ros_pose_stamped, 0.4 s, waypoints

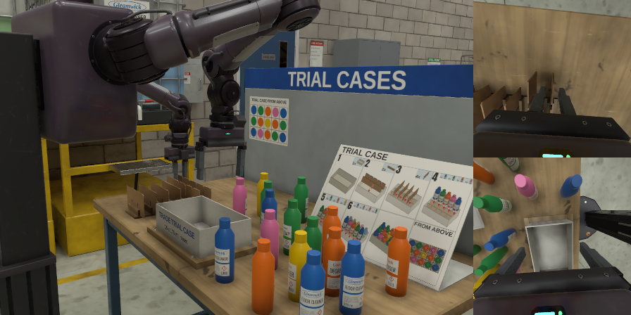R 356 -125 1042, -5 0 -100, -99 14 5, 110. L 583 384 902, 0 0 -100, 99 -14 0, 26. Base. Camera -332 -934 1290, 66 72 -19, 74 -68 1
right_pose: {position: {x: 0.3557, y: -0.1252, z: 1.0420}, orientation: {x: 0.656, y: -0.754, z: -0.019, w: 0.020}}
right_gripper: {position: 0.1100}
left_pose: {position: {x: 0.5826, y: 0.3844, z: 0.9021}, orientation: {x: -0.755, y: -0.655, z: 0.001, w: 0.001}}
left_gripper: {position: 0.0260}
base: {forward: 0.0000, left: 0.0000, turn_left: 0.000}

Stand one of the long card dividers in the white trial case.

right_pose: {position: {x: 0.3557, y: -0.1245, z: 1.0426}, orientation: {x: 0.656, y: -0.754, z: -0.019, w: 0.020}}
left_pose: {position: {x: 0.5819, y: 0.3844, z: 0.8947}, orientation: {x: -0.755, y: -0.655, z: 0.000, w: 0.001}}
base: {forward: -0.0003, left: 0.0004, turn_left: 0.000}
